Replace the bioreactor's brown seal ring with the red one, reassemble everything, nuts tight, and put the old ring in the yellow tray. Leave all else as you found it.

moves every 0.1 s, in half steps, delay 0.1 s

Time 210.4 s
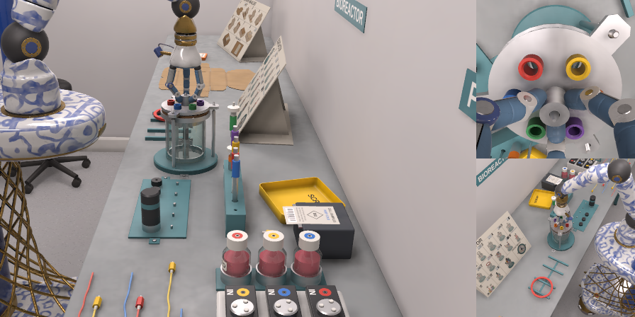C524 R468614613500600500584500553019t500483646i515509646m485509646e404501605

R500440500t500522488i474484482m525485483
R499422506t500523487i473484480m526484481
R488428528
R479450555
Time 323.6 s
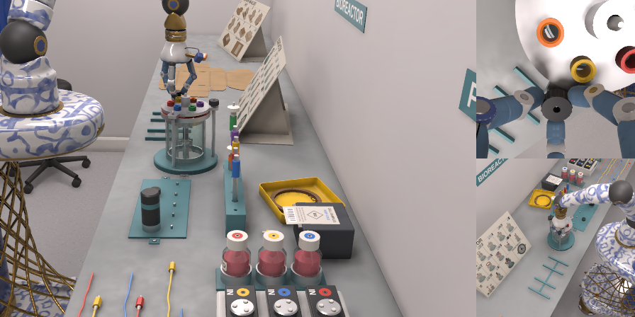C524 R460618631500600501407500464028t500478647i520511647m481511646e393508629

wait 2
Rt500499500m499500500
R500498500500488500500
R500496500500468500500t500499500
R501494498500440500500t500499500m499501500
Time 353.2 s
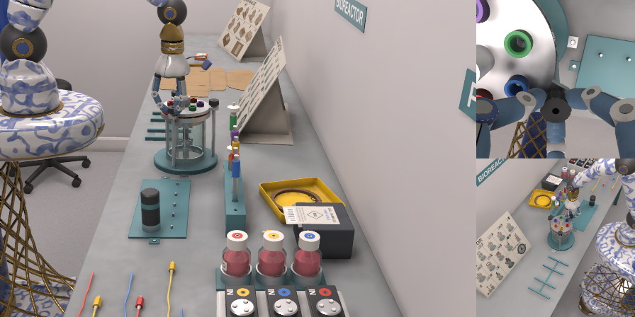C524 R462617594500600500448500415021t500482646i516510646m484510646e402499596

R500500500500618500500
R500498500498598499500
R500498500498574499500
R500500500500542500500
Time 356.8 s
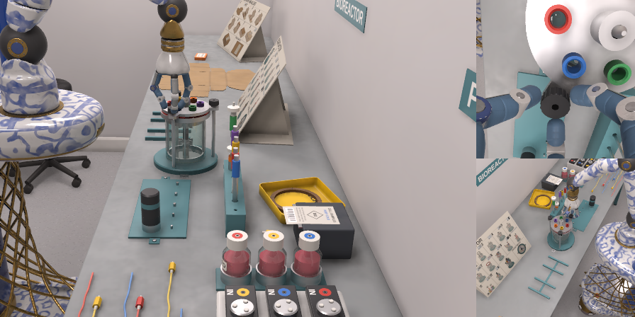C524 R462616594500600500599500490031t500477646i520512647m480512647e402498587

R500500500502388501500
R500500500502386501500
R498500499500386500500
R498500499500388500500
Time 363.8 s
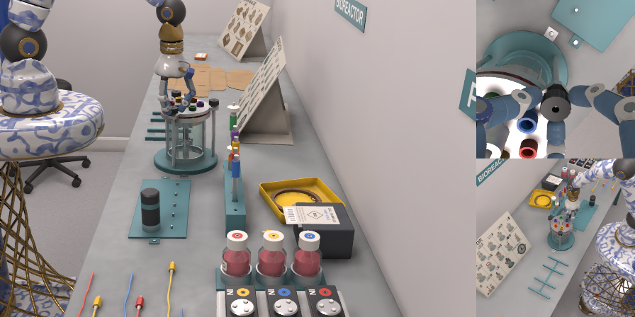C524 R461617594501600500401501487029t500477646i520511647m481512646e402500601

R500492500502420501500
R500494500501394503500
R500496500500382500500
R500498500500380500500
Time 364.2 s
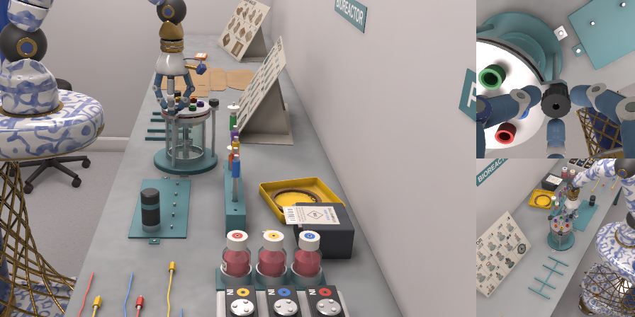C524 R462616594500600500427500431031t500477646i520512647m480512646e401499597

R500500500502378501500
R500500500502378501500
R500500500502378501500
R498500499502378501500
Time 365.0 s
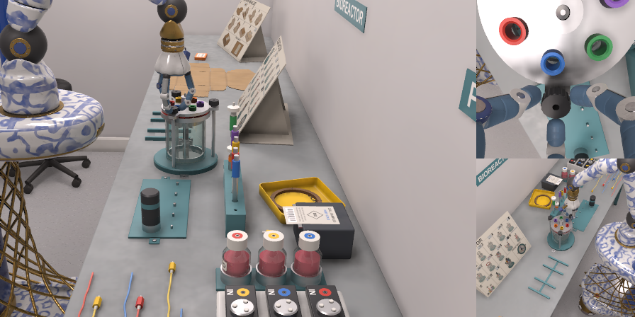C524 R461616594500600499583500445031t500477646i520512647m480512646e402498590

R501500498502380501500
R500500500502380501500
R498498499500378500500
R500498500500378500500
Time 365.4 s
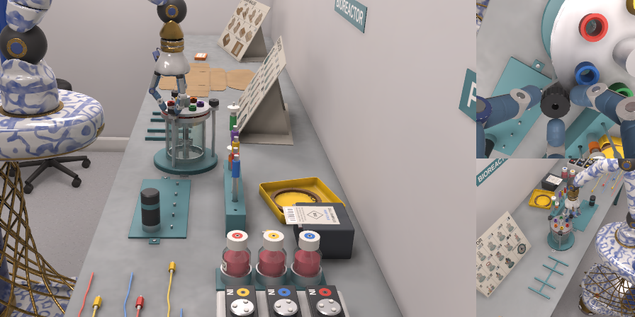C524 R461616594500600500595500530031t500477646i520512647m480512646e402498587

R500500500500378500500
R500500500502378501500
R500500500502380501500
R501500498500380500500
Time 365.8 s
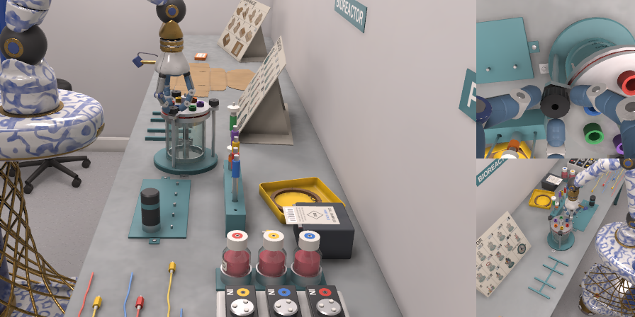C524 R461616594500600500536500593031t500477646i520512647m480512646e402498583

R500500500500378500500
R500500500500378500500
R500500500500378500500
R500500500500378500500
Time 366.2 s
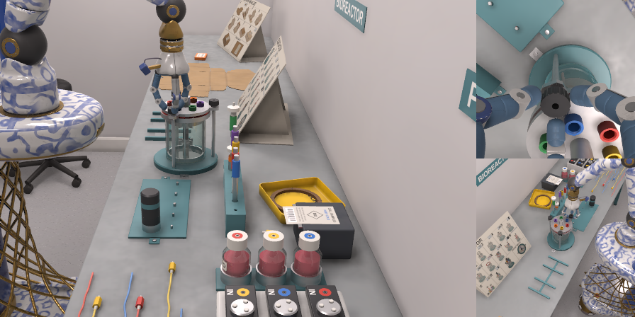C524 R462616594501600500450500587031t500477646i520512647m480512646e402499579

R498500499500378500500
R498498499502382501500
R500498500502400501500
R502500501500426500500
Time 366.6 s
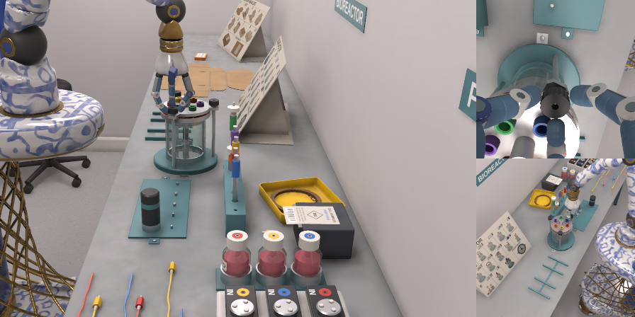C524 R461616593500600501402500518031t500477646i520512647m480512646e403500575

R500500500500458500500
hold
hold
hold
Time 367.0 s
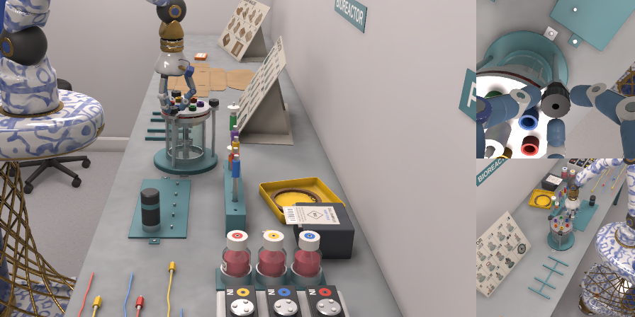C524 R461616593500600501400500492031t500477646i520512647m480512646e403500573

R500504500t500505500i495497500m504497500
R500506500
R500506500t500505500
R500506500t500499500i499499500m504497500
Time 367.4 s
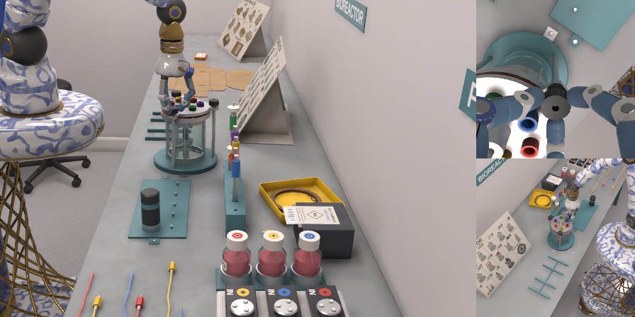C524 R461617593500600501400500492024t500480647i517510647m483510647e404500573

Rt500504498i493496497m506497497
R502504501500504500500t500510496i487493493m511494494
R502502501500528500500t500514494i482490490m516491491
R500500500498556499500t500511495i485492492m512492493
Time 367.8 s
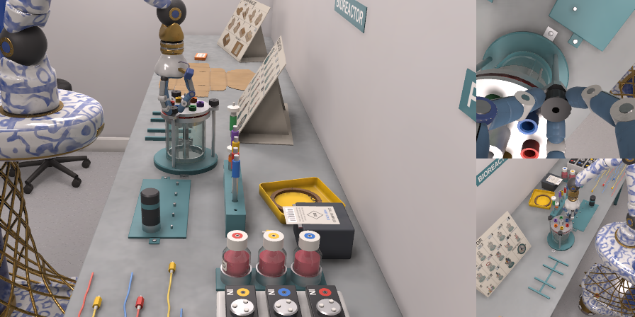C524 R462618594500600501400500500021t500482646i516509647m484510646e404500574

R500500500498586499500t500511495i484491491m514491492
R500500500500610500500t500512495i483490491
R500500500500620500500
R500500500498620499500t500512494m514491492
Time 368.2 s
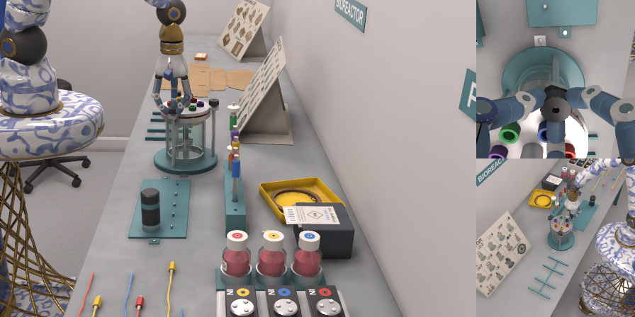C524 R462618594500600500426500567021t500482646i516509646m484509646e404499578

R500500500498620499500
R500500500500622500500
R502500501500622500500
R502500501500620500500
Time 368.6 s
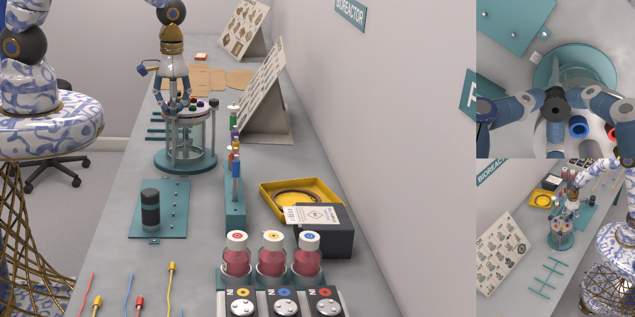C524 R462618594500600500506500600021t500481646i516509646m484509646e403499582

R500500500498620499500
R500500500498622499500
R500500500500622500500
R500500500500620500500
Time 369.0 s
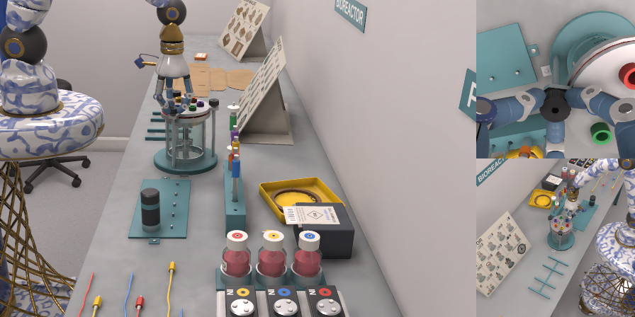C524 R462618594500600500581500558021t500481646i516509646m484509646e403499586

R500500500500620500500
R500500500498622499500
R500500500498622499500
R500500500500620500500
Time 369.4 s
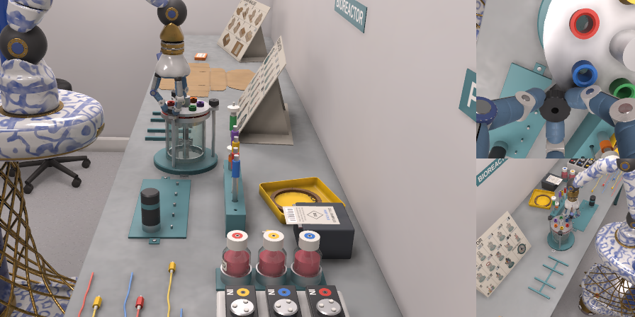C524 R462618594500600500596500473021t500481646i516509646m484509646e403499590

R500500500500620500500
R499500502498622499500
R499500502498622499500
R500500500498622499500
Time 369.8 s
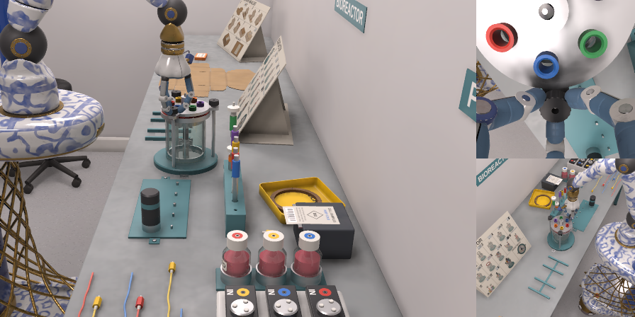C524 R462618594500600500540500408021t500482646i515509646m484509646e403499593

R500500500500622500500
R499500502500620500500
R499500502498620499500
R499500502498620499500
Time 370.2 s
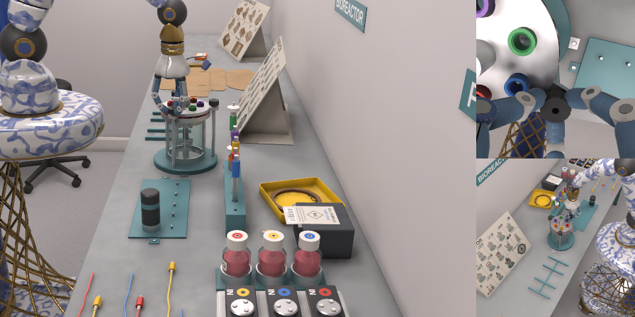C524 R462618594500600501454500411021t500482646i516509646m484509646e402499597

R499500502498620499500
R500500500500618500500
R502500501500600500500
R502500501500576500500
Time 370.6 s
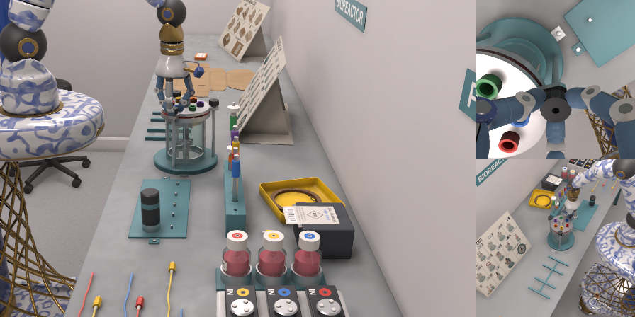C524 R462618594500600501403500474021t500482646i516509647m484509646e402500602

R499500502500542500500
hold
hold
hold
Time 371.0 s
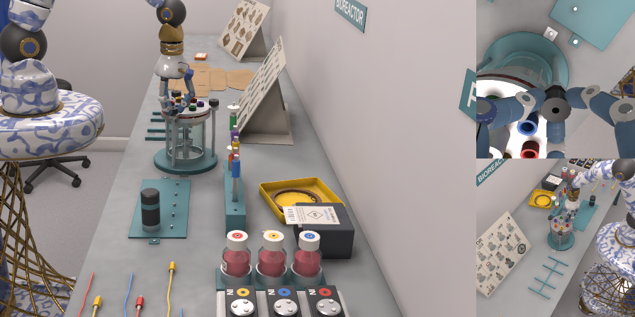C524 R462618594500600501400500492022t500481646i517509647m484509646e402500603

Rt500506498i491495496m507495497
Rt500501500i499500500m501500500
Rt500499500i501500500m499501500
R502500501t500499500i501501500m499501500
Rt500498499i501501499m498501499
Rt500498500i501501500m498501500
hold
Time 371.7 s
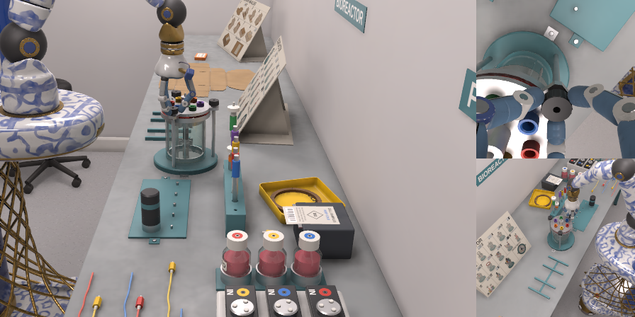C524 R462618594500600501400500492027t500478646i519511647m482511646e402500603

Ri501500500
R500498500500488500500
R500496500500468500500
R500494500500438500500i501501500
R498492499500410500500
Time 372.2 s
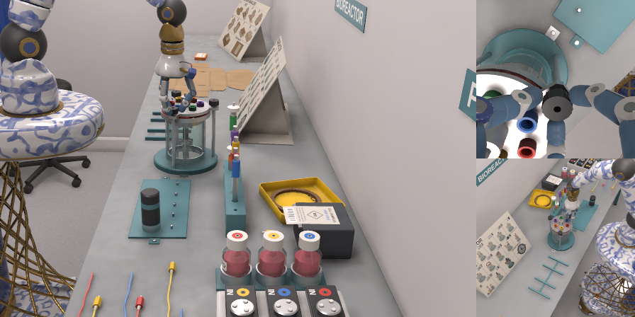C524 R462617594500600501403500476028t500478646i520511647m481511646e402500601

R500494500500392500500t500499500m499500500
R500498500500386500500
R501500498502384501500t500499500m499500500
R499500497502384501500t500499500
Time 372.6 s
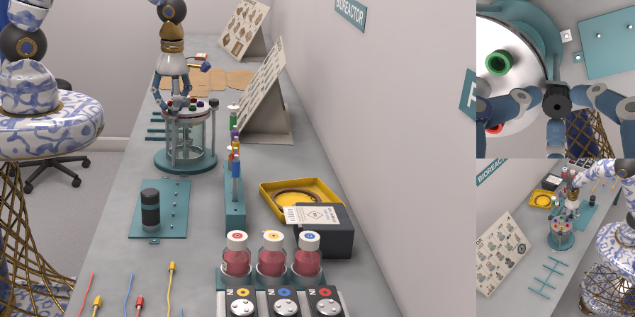C524 R462617594500600500449500414030t500477646i520512647m481511646e402499597

R500500500502386501500m499501500
R499500502500386500500
R500498500500386500500
R498498499502384501500
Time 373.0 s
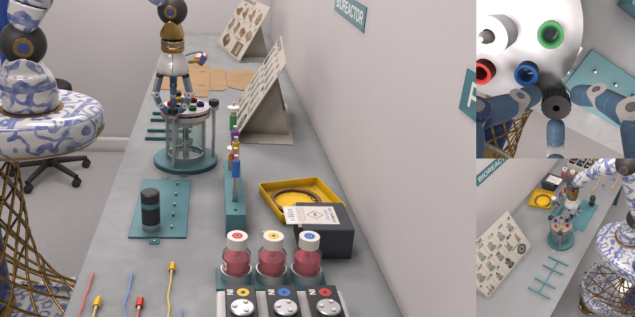C524 R462617594500600500530500405031t500476646i520512647m480512646e402499593

R500500500502386501500
R501500498500386500500
R500500500500384500500
R500500500502384501500
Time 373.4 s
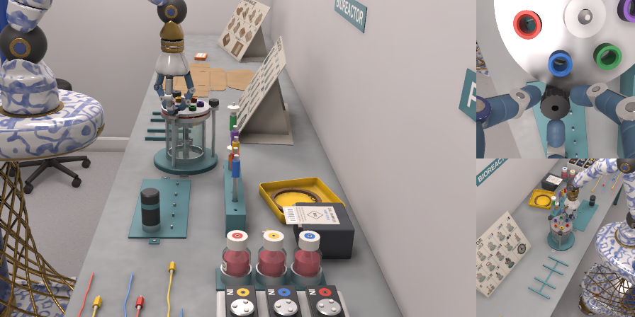C524 R462616594500600500591500459031t500476646i520512647m480512646e402498590

R500500500501384503500
R500500500500386500500
R500500500500396500500
R500500500500414500500
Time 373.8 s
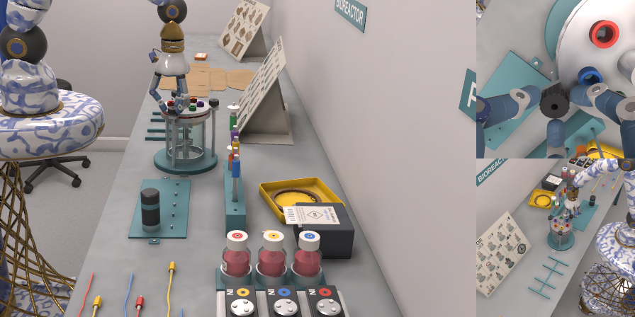C524 R462617594500600500591500541031t500476646i520512647m480512646e402498587

R500500500500442500500
R500500500502474501500
hold
R500500500500500500500
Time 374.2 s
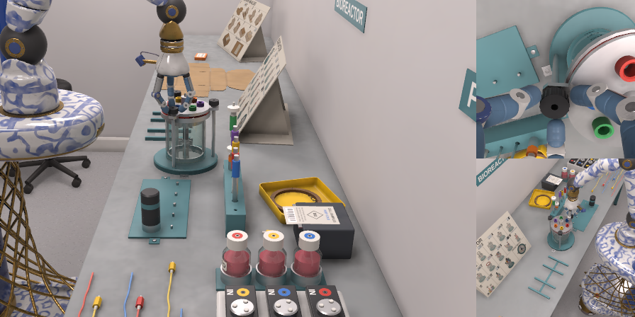C524 R462617594500600500572500570031t500476646i520512647m480512646e402499586

hold
hold
R501502498t500504500i495497499m503498500
R501504498
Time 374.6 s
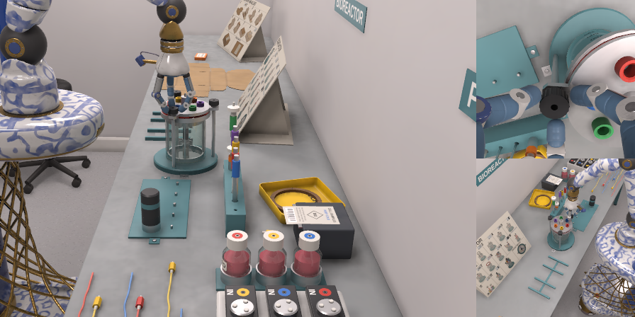C524 R462617594500600500572500570031t500476646i520512647m480512646e403499586

R498504499t500504500i495497500m503498500
R498504499t500499500i501500500m503498500
Rt500499500i501500500m503498500
R500502500500504500500t500504499i495497498m503498499
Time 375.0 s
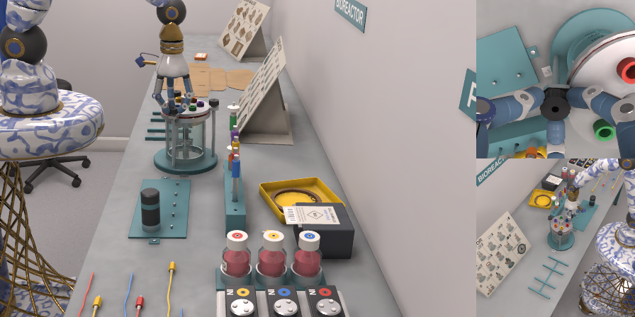C524 R462618594500600500572500570025t500479647i517510647m483510646e403499586

R500500500500522500500t500510496i488493494m509494495
R498500499500544500500t500512495i484491492m513492493
R500500500500568500500t500510496i486492493
R500498500500586500500m511493494
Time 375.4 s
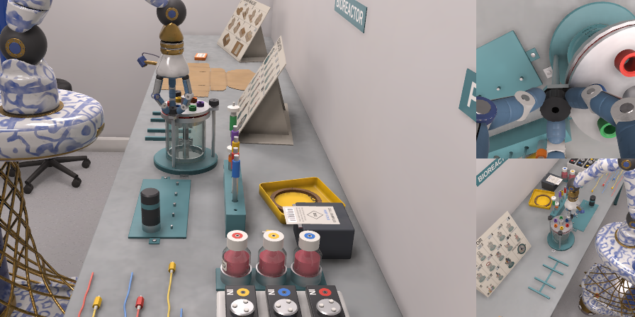C524 R462618594500600500585500552021t500481646i516509646m484510646e403499587

R500498500500594500500t500510496i486492493m512492493
R500498500498594499500t500512495i484492492m514491492
R498498499498578499500t500513494i482491490m516490491
R500498500500560500500t500514493i481491489m516489490
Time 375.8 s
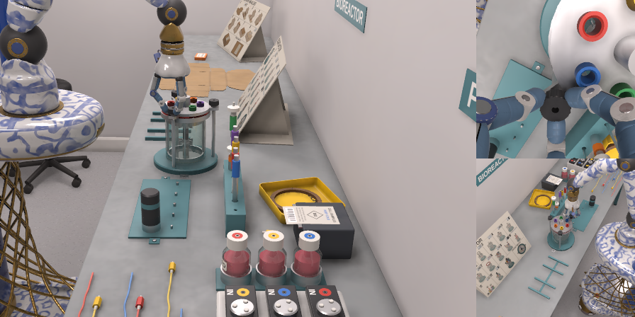C524 R462618594500600499599500488021t500481646i516509646m485510646e403499590

R500498500500534500500t500511494i483492491m513491492
Rt500509496i486494493m510492494
Rt500510496i485493493m511492494
Rt500511495i483492491m513490492
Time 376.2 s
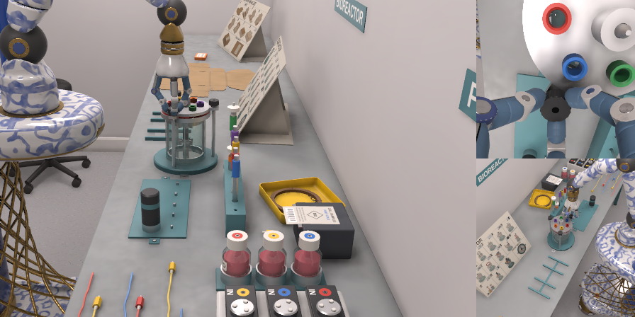C524 R462618594500600500595500468021t500481646i516509646m484510646e403499590

Rt500516492i478490487m519487488
R500498500500506500500t500524486i469484477m528482479
R500498500500514500500t500526484i467483475m530481476
R500498500500524500500
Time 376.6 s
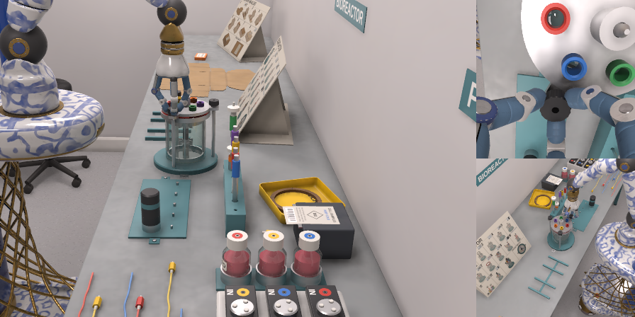C524 R462618594500600500593500464019t500482646i515509646m485509645e403499590

R500498500500532500500i467483475
R500498500500536500500t500523487i469484478m527482479
R500498500500538500500t500518491i475488485m521486486
R500498500500538500500
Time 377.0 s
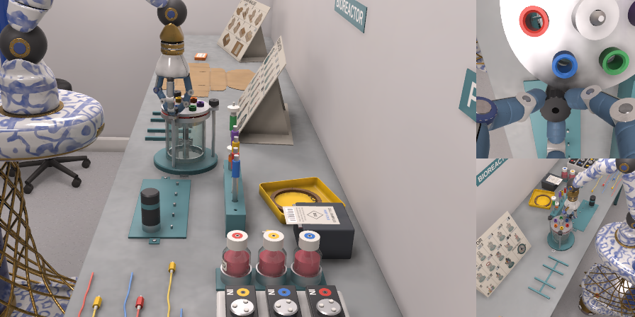C524 R462618594500600500581500442020t500482645i515509646m485510645e403499591

R500498500500538500500t500520489i472486481m524484482
R500498500500538500500t500523487i469485478m527482480
R500498500500538500500t500526484i466483474m530481476
R500498500498540499500t500526485
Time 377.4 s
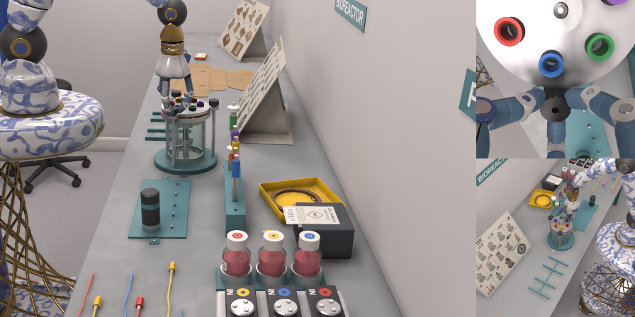C524 R462618594499600500562501421019t500482645i515509646m485510645e403499592

R500498500498538499500
R501498498500538500500i466484475
R501498498500538500500
R501498498500538500500
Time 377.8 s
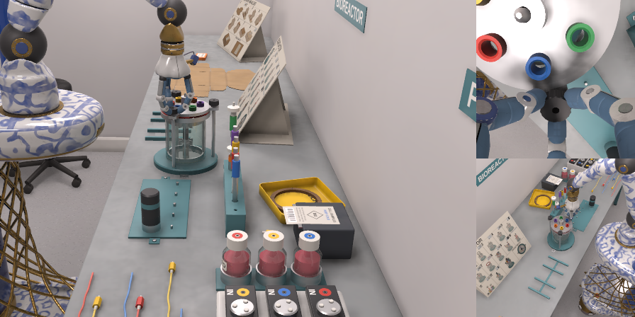C524 R462618594500600500537500407019t500482645i516508646m485510645e403499594

R501498498500538500500
R501498498500538500500t500525485m529479476
R501498498500540500500
R501498498500540500500
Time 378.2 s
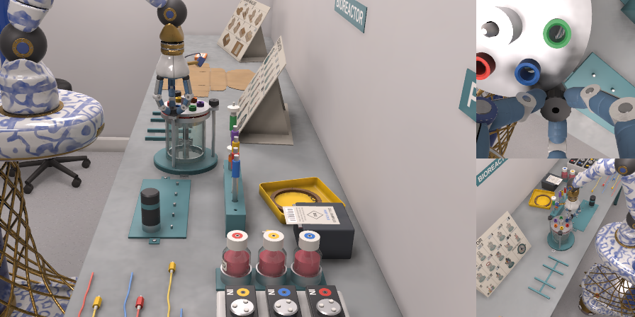C524 R462618594499600501511501401019t500482645i516508646m486510645e403499595

R501498498498538499500i465486475m528479477
R501498498498538499500
R501498498500538500500
R501498498500540500500
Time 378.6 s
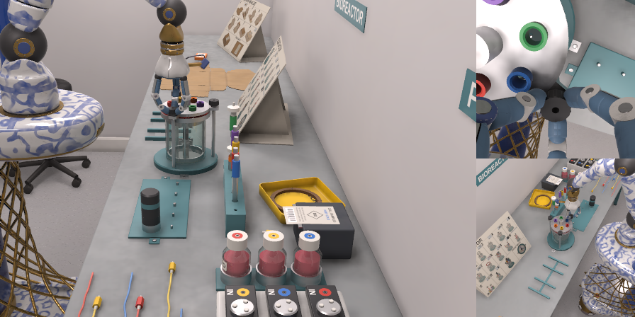C524 R462618594500600501483500401019t500482645i516508646m486510645e403499596

R500500500500488500500
Ri464487474m527478477
hold
hold
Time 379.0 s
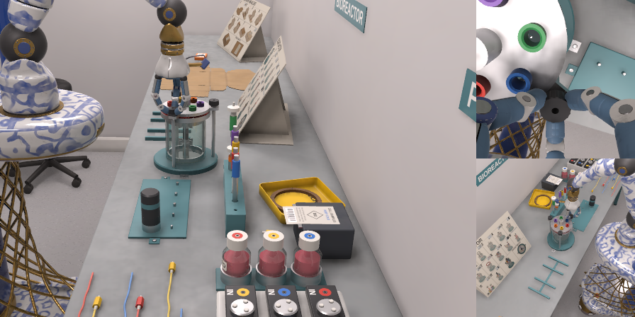C524 R462618594500600500489500401019t500482645i514510646m484509645e403499596

Ri467484475m530480476
hold
R498500499500504500500
R498500499500508500500
R498498499500516500500
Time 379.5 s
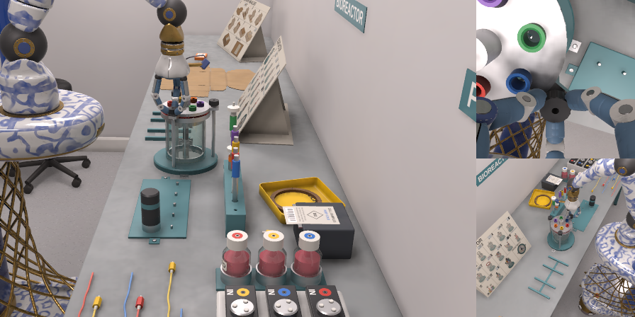C524 R462618594500600500486500401019t500482645i514510646m484509645e403499596

R500498500500528500500
R500500500500536500500
R500500500500538500500
R501500498500540500500
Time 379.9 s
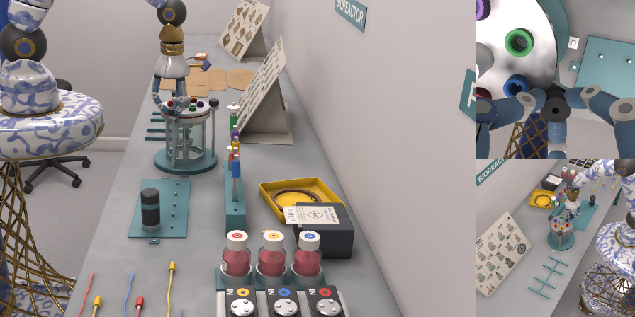C524 R462618594500600501464501407019t500482645i516508646m486511645e403499597

R501500498500540500500i464487474m528478477
R501498498498534499500
R501498498498524499500
R501500498500518500500
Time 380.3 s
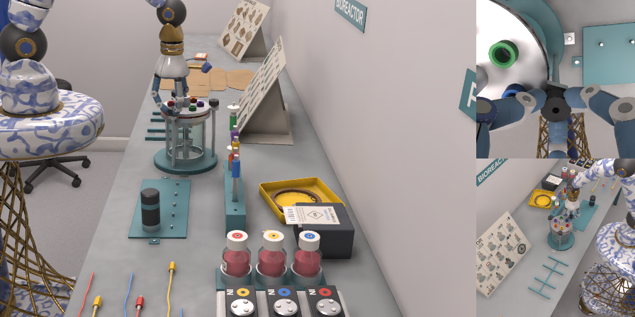C524 R462618594500600500444500417019t500482645i516508646m486511645e402499598

R501500498500516500500i464488474m527476476
R501498498500514500500
R501498498500514500500
R501500498500514500500
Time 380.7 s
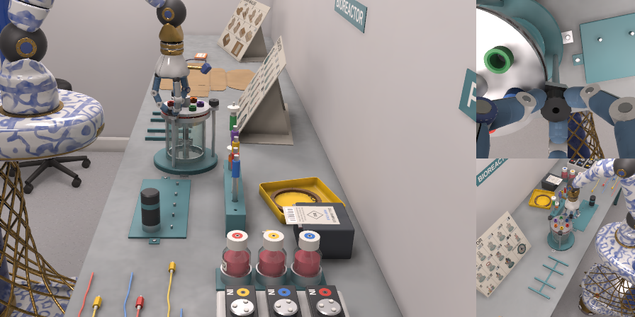C524 R462618594500600500436500423019t500482645i516507646m486511645e402500599

R501500498500514500500
R501498498500514500500i463489474m526475476
R501498498500514500500
R501500498500516500500
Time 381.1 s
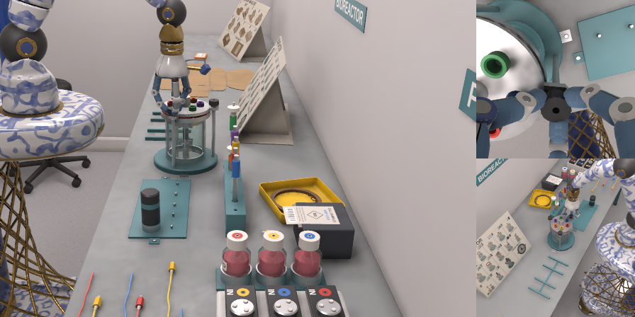C524 R462618594500600501430500429019t500482645i516507646m486511645e402500599

R500500500500498500500
Ri463491474m526473475
R500500500500496500500
hold
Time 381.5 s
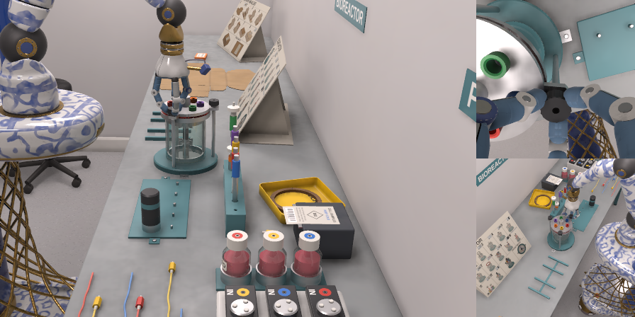C524 R462618594500600500431500428019t500482645i516508646m486511645e402500599

hold
R500500500500490500500t500517491i474491484m521483485
R500500500500476500500t500504499i493498498m505495498
R500500500500474500500t500499500i501500500m500501500
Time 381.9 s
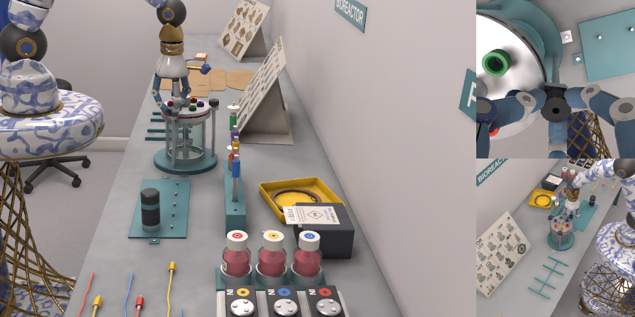C524 R462618594500600500438500421020t500482646i516508646m485511646e402499598

R500500500500478500500t500499500i501500500m499501500
R500500500500486500500t500498499i501500499m499501499
R500500500500490500500t500498499i502500499m499501499
Rt500497500i502501500m499502500
